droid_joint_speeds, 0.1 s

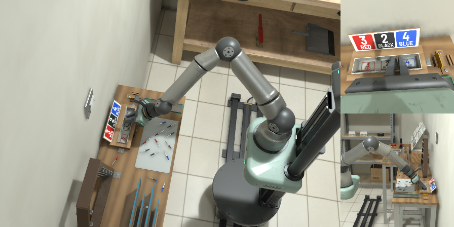R joints 33 53 49 107 56 -32 -79, 698 23 31, 70 0 -71, 0 -100 0, 12. Torso joints 506. Camera 445 942 1659, 4 -52 -86, -98 -17 6

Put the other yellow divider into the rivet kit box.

[-0.02, -0.25, -0.02, 0.02, 0.29, 0.13, -0.14, 0.89, 0.001]
